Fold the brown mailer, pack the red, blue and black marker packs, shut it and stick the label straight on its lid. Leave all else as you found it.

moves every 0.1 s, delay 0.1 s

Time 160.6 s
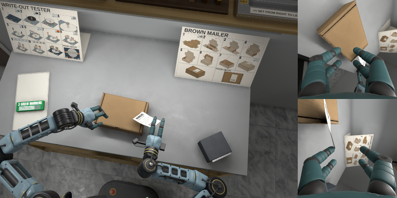C570 R509791324522538590509407537058t519463631i519537631m481537631r481464631e566794253 L446789333553580529558442557023t519519630i519479631m481479631r481520630e348757285

L544504490505491483500e510505512
L543505491505491484500e513507515
L541505492505491484500e514509516
L537505492505491484500
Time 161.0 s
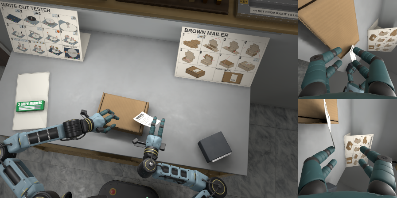C570 R509791324522538590509407537058t519463631i519537631m481537631r481464631e566793253 L459791331562569538541430559025t519520631i519479631m481479631r481521631e352759289

L534506493505491484500
L530506494504493487500
L526507494503495490500
L523507495502497493500
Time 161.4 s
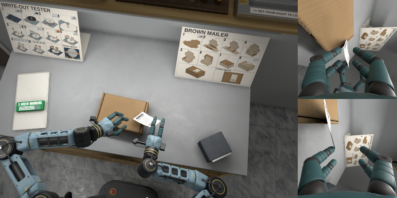C570 R509791324522538590509407537058t519463631i519537631m481537631r481464631e566794253 L470793329568557547524423559025t519520631i519479631m481479631r481521631e357764294

L521508496501497495500
L519510497501498496500
L517511497501498496500
L515512498501498496500
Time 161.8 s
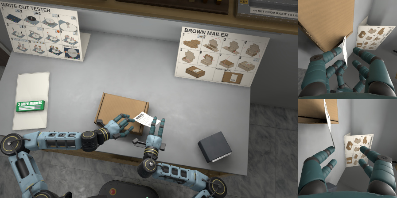C570 R509791324522538590509407537058t519463631i519537631m481537631r481464631e566794253 L476795328569552550518421558025t519520631i519479631m481479631r481521631e362768297

L512512498501498496500
L508509499
L504505499501499499500
Rt499500500
